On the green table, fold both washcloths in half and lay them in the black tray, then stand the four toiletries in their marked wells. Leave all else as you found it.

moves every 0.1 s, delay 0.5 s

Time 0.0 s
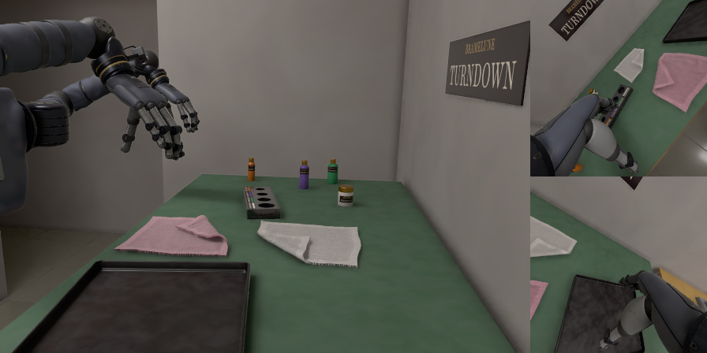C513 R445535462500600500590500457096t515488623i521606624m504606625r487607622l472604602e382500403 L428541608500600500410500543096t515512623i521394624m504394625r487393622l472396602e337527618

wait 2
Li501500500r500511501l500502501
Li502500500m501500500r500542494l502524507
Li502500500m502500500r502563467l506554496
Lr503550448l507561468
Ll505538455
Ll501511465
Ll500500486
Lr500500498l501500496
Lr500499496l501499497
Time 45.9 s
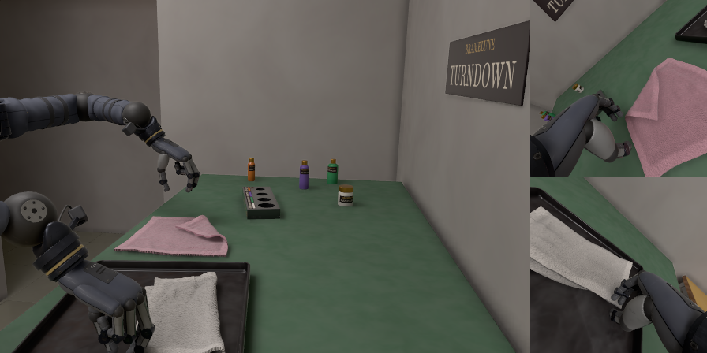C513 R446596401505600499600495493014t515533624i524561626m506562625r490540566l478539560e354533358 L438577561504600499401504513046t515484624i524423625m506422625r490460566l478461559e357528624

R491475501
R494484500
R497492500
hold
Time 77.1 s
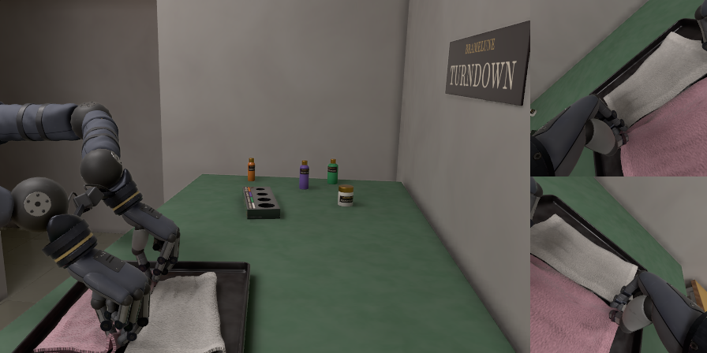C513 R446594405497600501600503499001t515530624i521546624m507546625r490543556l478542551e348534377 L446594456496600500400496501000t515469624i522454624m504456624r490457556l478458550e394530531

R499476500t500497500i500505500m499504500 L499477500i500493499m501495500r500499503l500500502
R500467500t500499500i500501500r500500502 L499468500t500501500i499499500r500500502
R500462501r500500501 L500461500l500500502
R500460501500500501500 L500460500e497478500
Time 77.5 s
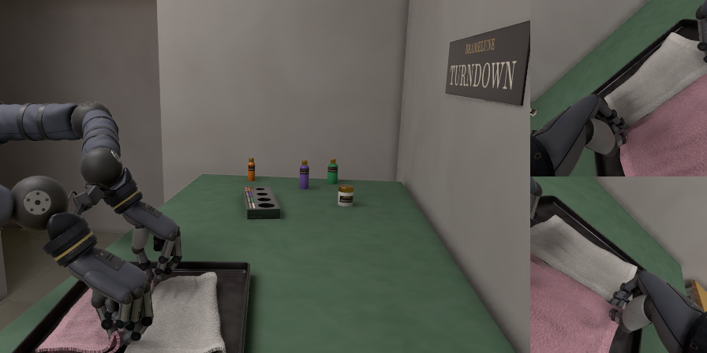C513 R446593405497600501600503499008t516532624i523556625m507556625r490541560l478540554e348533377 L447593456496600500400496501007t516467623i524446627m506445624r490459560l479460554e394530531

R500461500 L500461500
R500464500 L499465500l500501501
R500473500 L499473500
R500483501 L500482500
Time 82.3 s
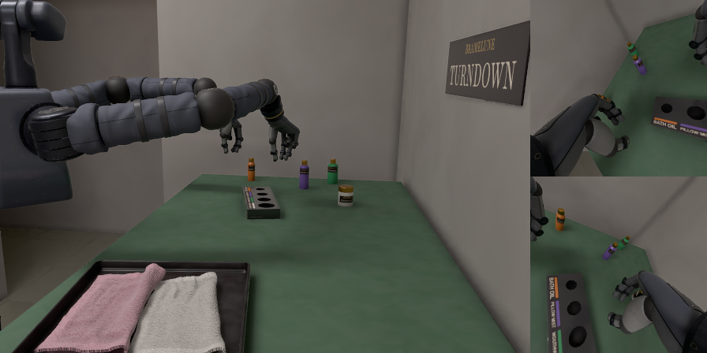C513 R511563612497600497562504578026t515526624i524568625m506568625r490540566l479539559e471520518 L471563644498600497438496422026t515474624i523433626m507432625r490460566l478461560e378515647

B551502525
L499499499 B545501523
B539501519
B534501517
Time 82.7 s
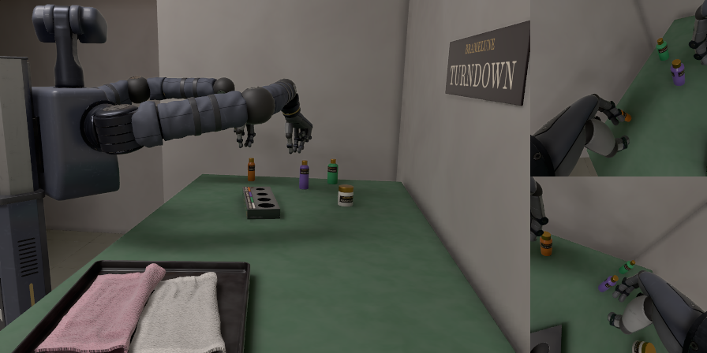C513 R524563648498600497554504584026t515526624i524568625m506568625r490540566l479539559e494520550 L481563676498600497446496416026t515474624i523433626m507432625r490460566l478461560e388515670

R500499498 L500499498 B528501514
B521501510
B514501507
B508501504
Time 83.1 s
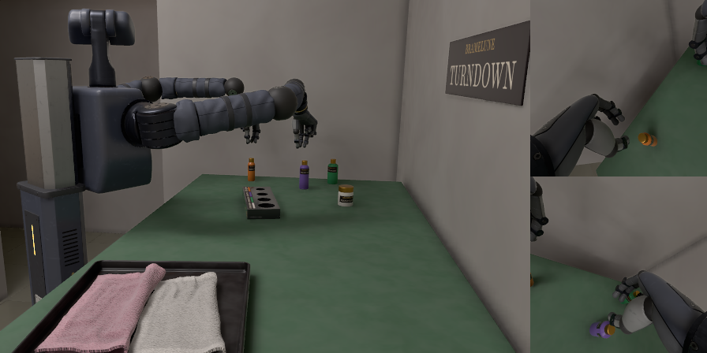C513 R531563677498600497547504588026t515526624i524568625m506568625r490540566l479539559e509520578 L486563702498600496453496412026t515474624i523433626m507432625r490460566l478461560e393515688

hold
hold
hold
hold
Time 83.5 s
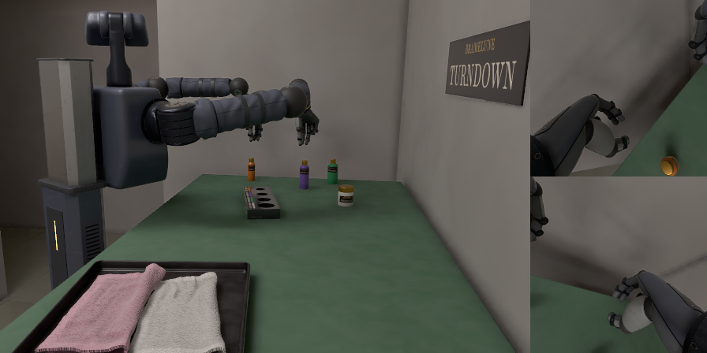C513 R534563694498600496543504590026t515526624i524568625m506568625r490540566l479539559e517520593 L488563716498600496457496410026t515474624i523433626m507432625r490460566l478461560e396515698

hold
hold
hold
hold
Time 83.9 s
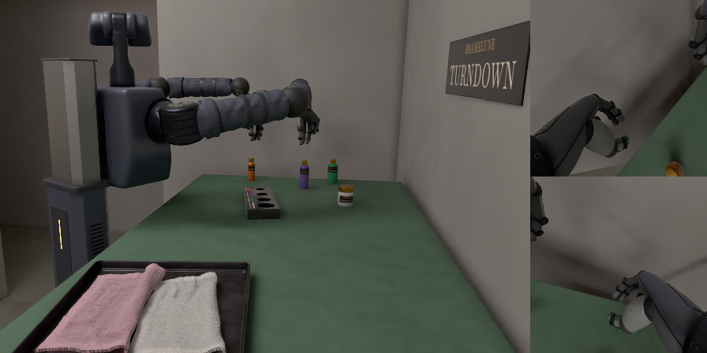C513 R535563695498600497542504590026t515526624i524568625m506568625r490540566l479539559e518520595 L488563717499600497457496410026t515474624i523433626m507432625r490460566l478461560e397515699

R505501498500502500500t500492500i500508500m500508500 L499501495500502500500t500508500i500492500m500492500 B500500500
R512503496500505500500t500486500i500514500m500514500 L498503489500505500500t500509500
R522505493501510499500 L498505480501509499500t500507500i500493500
R531507491501513499500 L497507473501513499500
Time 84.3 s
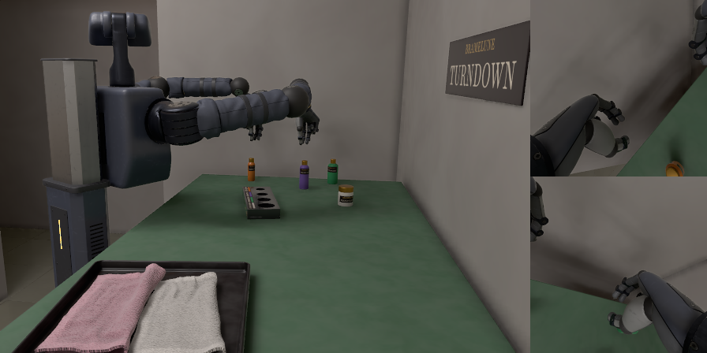C513 R535563696498600497542504591026t515526624i524568625m506568625r490540566l479539559e518520595 L488563718499600497458496410026t515474624i523433626m507432625r490460566l478461560e397515699

R536508488501515499500 L496508469501515499500
R537508488501516499500 L496509467501516499500
R535508489501515499500 L496510469501515500500e493501504
R531509491501513499500 L496511473501513500500
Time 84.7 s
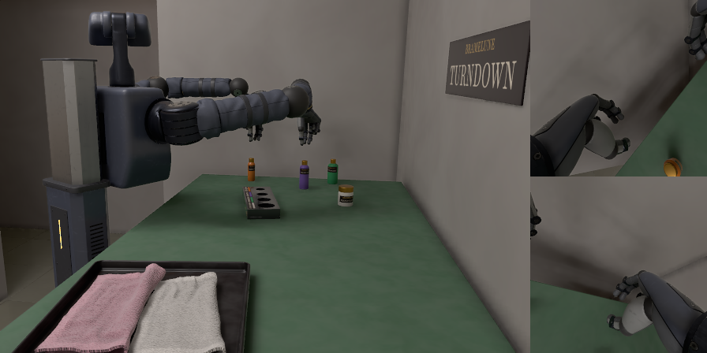C513 R537563695498600497545504589040t515519625i524575626m506575625r490540566l479539559e518521595 L488563715498600497455496411038t515480625i523427626m507426625r490460566l478461560e396516700

R521508493501509499500 L497510481500509500500
R512506496500505499500 L498508489500505500500
R505502499500502499500 L499504496500502500500
R501500500
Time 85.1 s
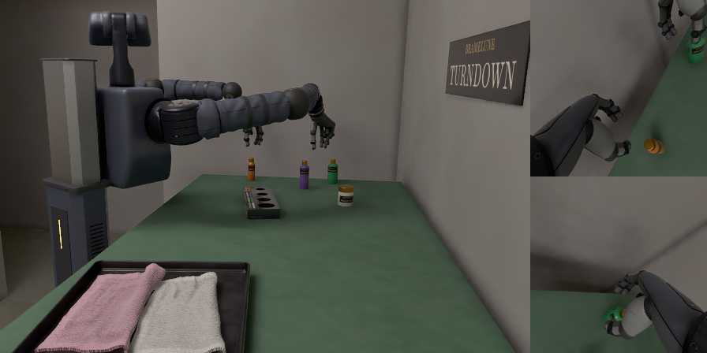C513 R552567691499600499563502577054t515512624i524581625m506582625r490540566l479539559e519522594 L486567703500600499437499422043t515482624i523424626m507424625r490460566l478461560e391517703

L500500500
hold
hold
R501503498 L500504500
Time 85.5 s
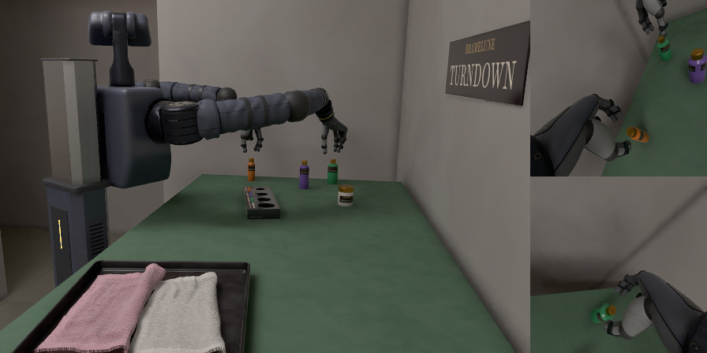C513 R561570688499600500574501568054t515512624i524581625m506582625r490540566l479539559e519523594 L485571694500600500426500432043t515482624i523424626m507424625r490460566l478461560e390518704

R502507496 L500508500
R503513495500501500500 L501512499
R503517496 L501516499500501499500
R501519498 L500519500
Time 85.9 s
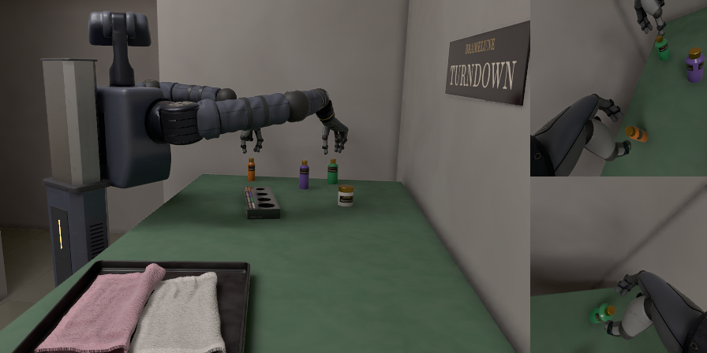C513 R562570688500600500574500568054t515512624i524581625m506582625r490540566l479539559e519524594 L485571694500600500426500433043t515482624i523424626m507424625r490460566l478461560e390518704

R500520499 L499519501500500500500
R499520500 L500518500e502508500
R500519499 L500518499e501506500
R500515500 L500515500
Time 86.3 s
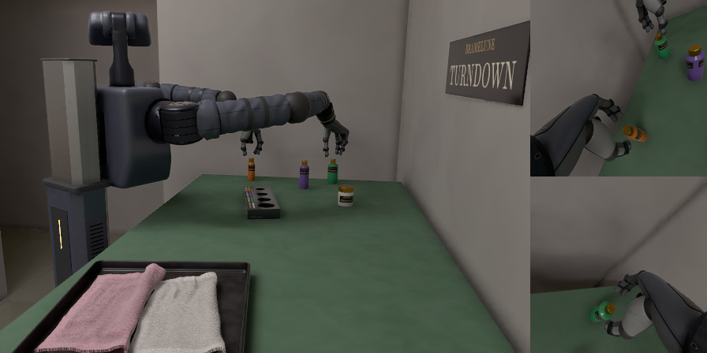C513 R563573686500600500574500567054t515512624i524581625m506582625r490540566l479539559e519525593 L486574694500600500426500433043t515482624i523424626m507424625r490460566l478461560e391520704

R500511500 L500510500
R499506500 L499505500
L499502500
R500499500
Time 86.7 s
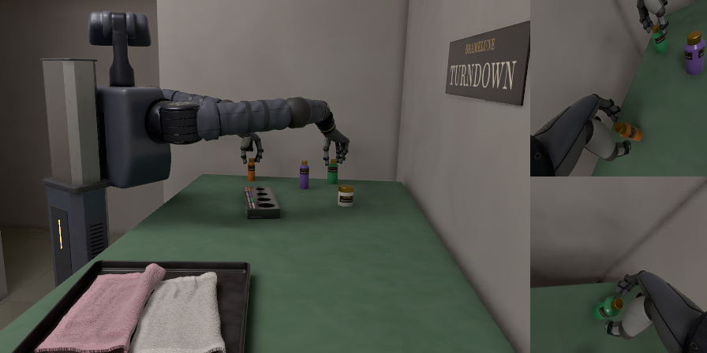C513 R563582686500600500574500567054t515512624i524581625m506582625r490540566l479539559e520529592 L486582694500600500426500433043t515482624i523424626m507424625r490460566l478461560e391524704

hold
Rt500505500i500496500m500496500 Lt500495500i500505500m500504500
Rt500506500i500495500m500495500 Lt500494500i500506500m500505500
Ri500495500m500495500 Lt500494500i500506500m500505500
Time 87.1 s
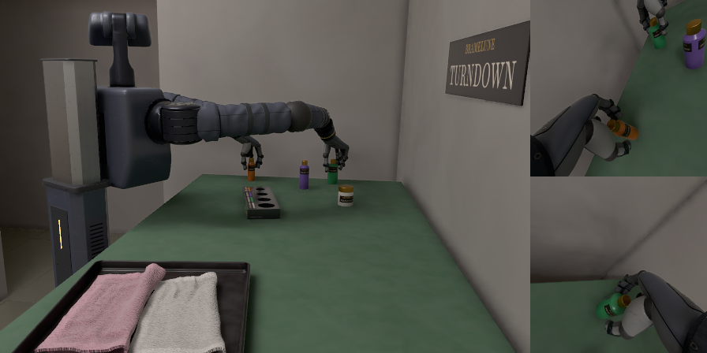C513 R563587686500600500574500567054t515512624i524581625m506582625r490540566l479539559e520531593 L486587694500600500426500433043t515482624i523424626m507424625r490460566l478461560e391526704

Rt500504500i500495500m500495500 Lt500495500i500506500m500505500
Rt500504500i500495500m500495500 Lt500496500i500506500m500505500
Rt500504500i500495500m500495500 Lt500496500i500506500m500505500
Rt500504500i500495500m500495500 Lt500495500i500506500m500505500
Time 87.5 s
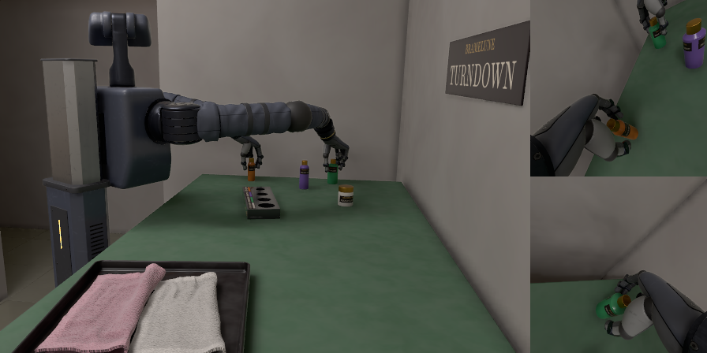C513 R563587686500600500574500567053t515513624i524581625m506581625r490540566l479539559e520531593 L486587694500600500426500433041t515481625i523425626m507425625r490460566l478461560e391527704

Rt500504500i500494500m500495500 Lt500500499i500501500m500505500
Rt500501500i500499500m500499500 Lt500498499i500503499m500501499
Rt500506499i500498499m500498499r500500499 Lt501492498i499505498m499502498r500500499l501499499
Rt501511497i499496498m500496498r500500497l500501498 Lt501486497i499506498m499503498r500500497l501500497
